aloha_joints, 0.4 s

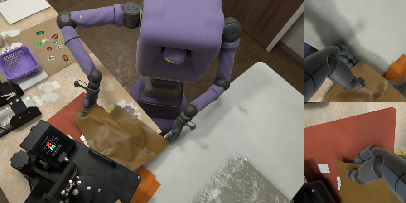R joints 104 76 -123 118 -144 49 63, 521 -425 160, 97 0 -25, -25 -16 -95, 0, tips 24 34 105, 26 48 106, 7 48 106. L joints 33 13 -45 90 -155 57 -4, 564 15 54, 68 -71 -18, 5 -20 98, 40, tips 17 -13 106, 26 -68 107, 7 -68 107. Torso joints 322. Camera 1002 -172 1279, -47 6 -88, -8 99 11
[0.575, 0.222, -0.786, 1.576, -2.712, 0.999, -0.073, 0.48, 0.017, -0.013, 0.106, 0.026, -0.068, 0.107, 0.007, -0.068, 0.107, 1.809, 1.331, -2.149, 2.065, -2.513, 0.852, 1.091, 0.00, 0.024, 0.034, 0.105, 0.026, 0.048, 0.106, 0.007, 0.048, 0.106, 0.322]

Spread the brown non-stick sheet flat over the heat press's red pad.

[0.640, 0.210, -0.848, 1.514, -2.704, 0.971, -0.020, 0.48, 0.017, -0.013, 0.106, 0.026, -0.068, 0.107, 0.007, -0.068, 0.107, 1.810, 1.332, -2.148, 2.066, -2.513, 0.852, 1.091, 0.00, 0.024, 0.037, 0.104, 0.026, 0.045, 0.105, 0.007, 0.045, 0.105, 0.322]
